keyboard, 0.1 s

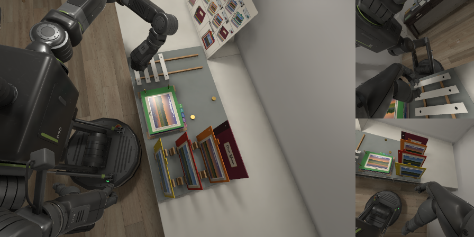R -177 488 -19, -41 88 25, 89 44 -9, 96, tips 15 -12 123, 23 106 124, 6 106 125, -10 40 66, -22 39 60. L -93 697 478, 0 100 0, 86 0 50, 13, tips 15 -33 125, 23 -61 125, 7 -61 125, -10 -40 66, -22 -39 60. Base. Camera 1592, 9 94 32, 100 -9 0

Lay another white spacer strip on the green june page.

L> a6 f5 e4
